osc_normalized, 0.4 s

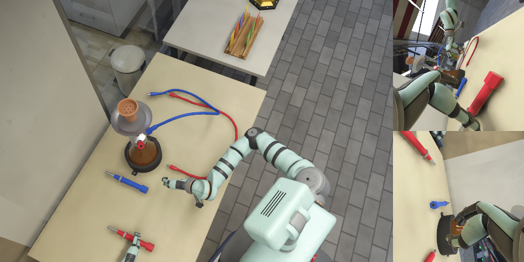R 528 16 870, 57 -19 -80, 69 65 33, 30, tips 13 18 104, 18 61 105, 4 61 106. L 465 311 835, 46 -25 -85, -27 87 -41, 81, tips 13 10 103, 18 -89 104, 3 -90 105. Base. Camera 137 306 2260, 30 -35 -89, -75 -66 0

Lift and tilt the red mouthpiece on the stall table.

[0.034, -0.154, -0.060, 0.013, 0.134, -0.442, 0.25, 0.000, 0.000, 0.000, 0.000, 0.000, 0.000, 0.000, 0.000, 0.000, 0.000, 0.000, 0.000, 0.000, 0.000, 0.000, -1.00, 0.000, 0.000, 0.000, 0.000, 0.000, 0.000, 0.000, 0.000, 0.000, 0.000, 0.000, 0.000]
